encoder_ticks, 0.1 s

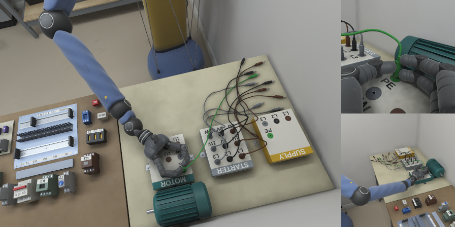R joints 51 41 -77 65 18 14 152, 1099 -278 79, 85 53 -4, 53 -84 12, 4, tips 0 -15 159, 15 12 160, -15 12 160. Torso joints 810. Camera 1202 -291 846, -40 4 -92, 31 95 -9
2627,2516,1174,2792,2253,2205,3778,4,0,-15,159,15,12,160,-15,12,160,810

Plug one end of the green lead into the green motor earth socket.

2623,2510,1176,2781,2255,2212,3776,0,0,-7,155,15,7,157,-15,6,157,810
